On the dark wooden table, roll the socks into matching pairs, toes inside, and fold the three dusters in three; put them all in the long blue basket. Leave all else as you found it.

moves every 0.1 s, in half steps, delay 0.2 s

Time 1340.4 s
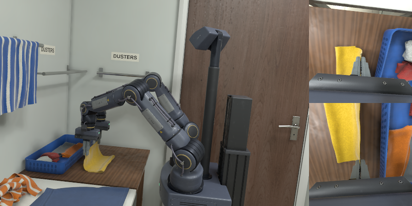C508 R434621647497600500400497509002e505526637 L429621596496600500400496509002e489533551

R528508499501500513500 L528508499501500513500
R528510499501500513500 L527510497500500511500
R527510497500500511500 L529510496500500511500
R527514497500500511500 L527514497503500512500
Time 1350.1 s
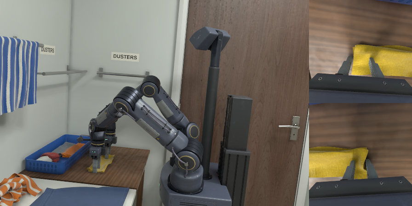C508 R448641646499600495509505600025e502532620 L442641598500600504508496600046e480542541

R502504488500500500490 L503504507499500498490
R501504493500500500490 L503504501497500499490
R502504499500500500490 L503504501500500500490
R503504501500500500494 L503504501500500500490
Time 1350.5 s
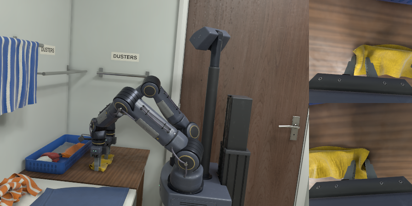C508 R448641644499600495509505600019e503532620 L443641601501600505508495600025e480543542

R502504499500500500494 L502504499500500500490
R502504499500500500494 L502504499498500501490
R504504498 L502504499498500501492
L502504499500500500492
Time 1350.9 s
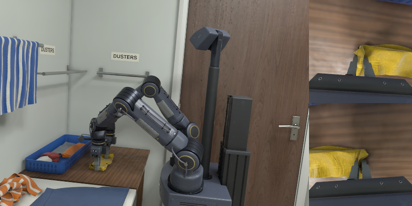C508 R447641644499600495508505600006e503532620 L443641601500600505508495600016e480543542

L504504498499500498495
L504504498500500500495
R502504499501500497490
hold
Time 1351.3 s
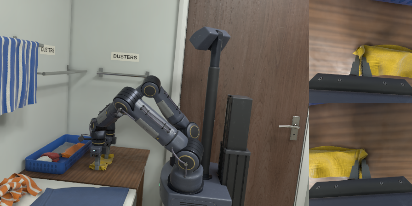C508 R448641644499600495508505600006e503532620 L443641601500600505508495600006e480543542

R502504499500500500500
hold
hold
hold
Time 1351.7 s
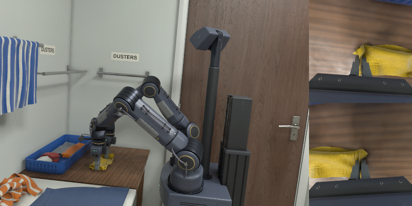C508 R447641644499600496508505600003e503532619 L443641601500600505508495600006e480542542

R503500501 L503502501
R503494501 L503496501
R501486502497502499500 L503488501502502499500
R501478502 L503478501504502498500
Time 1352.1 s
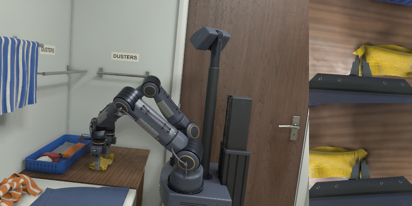C508 R448640644499600495508505600003e503532620 L443640601500600505508495600006e480542542

R499474503498500501500 L503474501504500498500
R498472501496500502500 L503472501504500498500
R498472501 L501472502504500500500
R499474503497500499500 L500474500504500500500
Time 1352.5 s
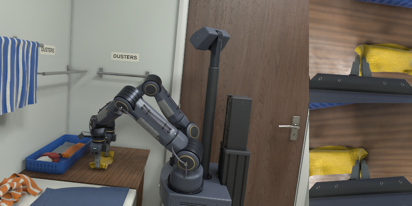C508 R447636644499600494509506599003e504531621 L443636601501600507509493599006e481541541

R498480501 L502480499504500498500
R499486503498500501500 L502486499
hold
hold
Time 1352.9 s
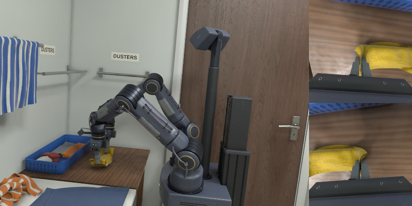C508 R446632645500600492509508599003e506529623 L443632601502600510509490599006e483539538

hold
hold
R499494503 L497494503501500502500
R493488509499500503500 L493488509502500504500
R484478518501500506500 L484478520503500507500
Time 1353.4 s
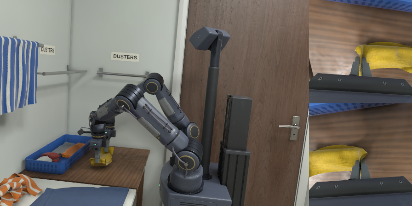C508 R446631645499600491509509599003e506528623 L443631601502600510509490599006e483539538

R477470527501500508500 L479470526504498509500
R472464531502500510500 L474464531505498511500
R471462534501502513500e499496513 L470462532505498511500
R470462532501502513500 L468462533505498511500
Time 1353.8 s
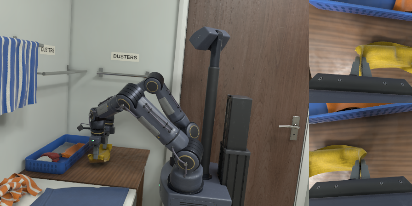C508 R442626650494600492509509599003e507527626 L438626607496599512509488599006e484538541

R468462533500500511500 L468462533505498511500
R467464536502500510500 L467464536505500513500
R466468536503500512500 L466468536507500512500
R464478537503500512500 L462478538507498510500
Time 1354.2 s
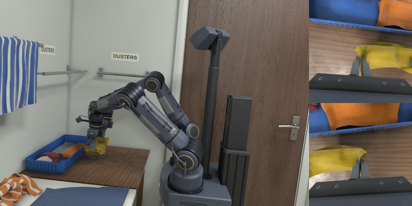C508 R435618657487599492509509599003e507526630 L431618614488598515509486599006e484538545

R458486540503500512500 L458486540508496509500
R456490540502502510500 L457490542508498509500
R456492539502502510500 L456492539509498511500
R455492541503500512500 L454492539507498512500e482530529
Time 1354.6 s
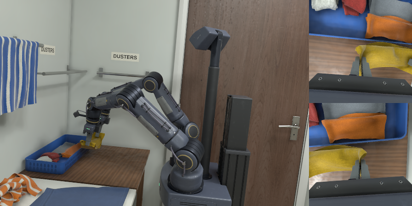C508 R428615664480598494508508599003e505527633 L424615621482596520508481598006e483540549

R456494540505500511500 L455494541507498510500
R456494539505500511500 L456494540508498509500
R454496535502502510500 L457496536508498509500
R458502529501502508500e468532516 L457502527506498508500
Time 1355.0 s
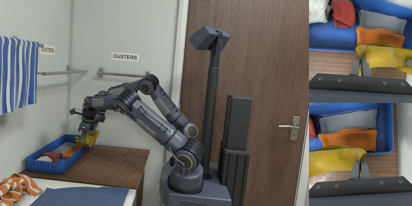C508 R418614673473596496508506599003e500531638 L414614630475594524508477597006e479545555

R459508522503500507500 L459508522505498507500
R459512515 L459512515505498507500
R460514513502500506500 L459516511
R461516510502500506500 L461518510504498505500
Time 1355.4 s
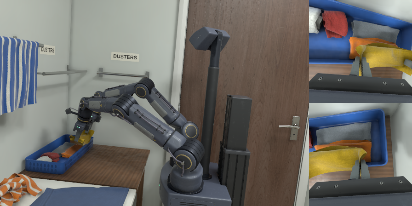C508 R409615679468595498508505600003e494537641 L405615635470591528508474596006e477552562

R463518509502500506500 L463518511
R466520508 L467518510504500505500
R475524507502500504500 L475524507
R484528504 L484528503
